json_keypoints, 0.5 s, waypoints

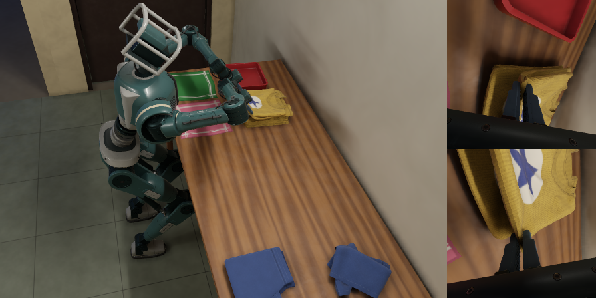R 493 -47 86, 60 -2 -80, 80 -1 60, 7. L 497 113 87, 60 1 -80, 80 0 60, 7. Base. Camera -85 -1481 1384, 22 67 -71, 96 -26 5
{"right": {"points": [422.0, -45.4, 182.4, 482.7, -47.1, 78.1, 504.2, -47.4, 94.0]}, "left": {"points": [425.8, 111.4, 183.4, 508.0, 112.7, 95.0, 486.5, 112.8, 79.1]}, "base": [0.0, 0.0, 0.000]}

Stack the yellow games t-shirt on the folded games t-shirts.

{"right": {"points": [412.5, -45.8, 169.2, 472.6, -47.4, 64.6, 492.7, -47.6, 79.1]}, "left": {"points": [416.3, 111.1, 169.9, 496.4, 112.6, 79.7, 476.4, 112.7, 65.3]}, "base": [0.0, -0.1, 0.000]}
